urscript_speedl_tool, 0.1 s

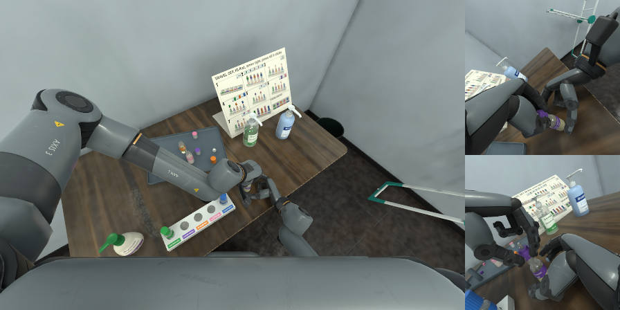R 69 687 299, -89 40 24, 26 -1 97, 62, tips 17 7 123, 27 86 125, 6 86 124, -13 40 67. L 66 633 292, -3 100 8, -76 3 -64, 12, tips 17 -31 123, 24 -56 124, 6 -64 125, -14 -43 56. Base. Head 0 57. Camera 727, 0 84 55, 100 0 0

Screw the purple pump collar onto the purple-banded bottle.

speedl(in_tool([0.000, 0.000, 0.000, 0.00, 0.00, 0.00]), a=5) # right
rq_move(98) # right
set_thumb([0.000, 0.042, 0.000]) # right
set_index([0.002, -0.026, 0.000]) # right
set_middle([0.000, -0.031, 0.000]) # right
set_ring([0.000, 0.000, 0.000]) # right
speedl(in_tool([0.001, 0.000, 0.016, 0.00, 0.00, 0.00]), a=5) # left
rq_move(254) # left
set_thumb([0.000, 0.000, 0.000]) # left
set_index([0.000, 0.000, 0.000]) # left
set_middle([0.000, 0.000, 0.000]) # left
set_ring([0.000, 0.000, 0.000]) # left
set_base([0.000, 0.000, 0.00])
set_head([0.00, 0.00])
